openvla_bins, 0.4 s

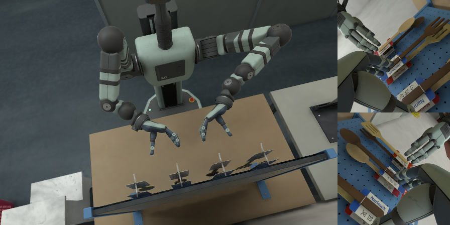R -14 132 750, 29 92 -28, 96 -28 6, 81, tips 13 -10 103, 18 89 104, 3 90 105, -11 90 102. L 178 88 760, 17 95 -27, 98 -18 0, 81, tips 13 10 103, 18 -89 104, 3 -89 105, -11 -90 102. Base. Camera 1044, -7 -41 -91

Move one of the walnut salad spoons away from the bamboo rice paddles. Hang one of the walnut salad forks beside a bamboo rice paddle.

149 153 118 126 130 127 255 128 128 128 128 128 128 128 128 128 128 128 128 122 159 116 124 128 128 255 128 128 128 128 128 128 128 128 128 128 128 128 128 128 128
